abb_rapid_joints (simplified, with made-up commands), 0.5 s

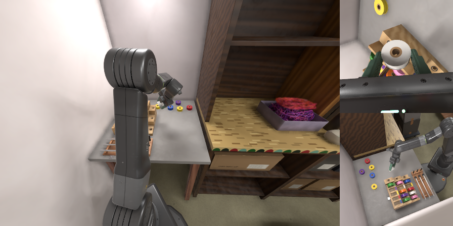R joints 46 33 73 37 55 24, 518 -390 173, 62 7 -78, -78 -2 -62, 55. Torso joints 469. Base. Camera -97 -51 618, 66 -45 -60, -56 -83 0
MoveAbsJ [46.0,32.7,73.0,37.4,54.7,24.3], v10, fine, tool0;
g_MoveTo 55.3;
Set_torso [468.9];
Set_base [0.0,0.0,0.0];

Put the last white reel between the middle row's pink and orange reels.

MoveAbsJ [37.0,31.4,70.8,32.4,63.0,54.8], v200, fine, tool0;
g_MoveTo 50.5;
Set_base [-0.1,-0.1,0.0];
